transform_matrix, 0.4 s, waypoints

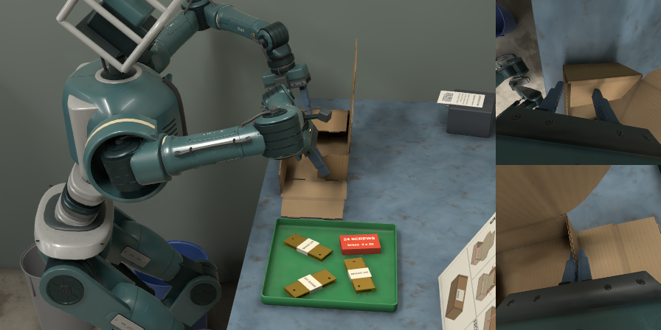R 481 -7 33, 50 -11 -86, -22 -98 0, 2. L 445 209 78, 25 -18 -95, 88 -36 30, 55. Base. Camera 204 -1674 1040, 5 86 -51, 100 -8 -4
right matrix: 0.839 -0.221 0.498 0.481 -0.190 -0.975 -0.114 -0.007 0.511 0.001 -0.860 0.033; gripper: 0.002
left matrix: 0.394 0.885 0.249 0.445 0.917 -0.359 -0.176 0.209 -0.066 0.297 -0.952 0.078; gripper: 0.055
base: 0.000 0.000 0.000

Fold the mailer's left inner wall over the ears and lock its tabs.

right matrix: 0.851 -0.212 0.481 0.480 -0.185 -0.977 -0.103 -0.005 0.492 -0.001 -0.871 0.028; gripper: 0.000
left matrix: 0.921 0.374 0.109 0.459 0.389 -0.877 -0.283 0.224 -0.011 0.303 -0.953 0.075; gripper: 0.035
